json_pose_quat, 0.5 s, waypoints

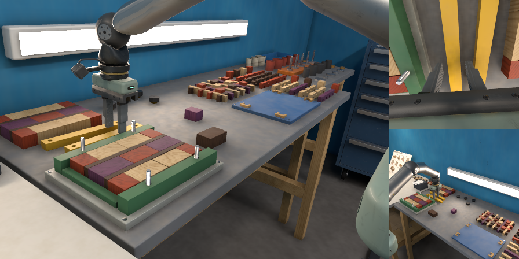R 693 187 37, 0 0 -100, 100 -2 0, 38. Base. Camera 100 683 351, 54 -75 -38, -79 -60 7
{"arm": {"position": [0.693, 0.187, 0.037], "rotation": [0.001, -0.713, -0.702, 0.001], "gripper": 0.038}, "base": [0.000, 0.000, 0.000]}

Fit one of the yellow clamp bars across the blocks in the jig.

{"arm": {"position": [0.693, 0.187, 0.016], "rotation": [-0.003, -0.716, -0.699, -0.001]}}
